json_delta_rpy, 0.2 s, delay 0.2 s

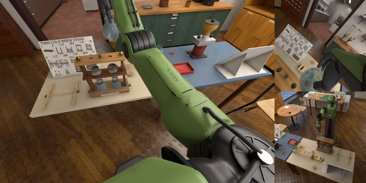R 728 -160 495, -1 1 -100, 100 -3 -1, 39, tips 14 18 124, 24 71 126, 6 73 126, -10 43 55. Base. Head -25 52. Camera 119 -32 685, 56 -26 -79, -42 -91 0

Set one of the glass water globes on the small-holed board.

{"arm": {"position": {"x": -1.9, "y": 17.2, "z": -13.9}, "rotation": {"roll": -0.7, "pitch": -0.3, "yaw": 2.5}, "grip": 0.25}}
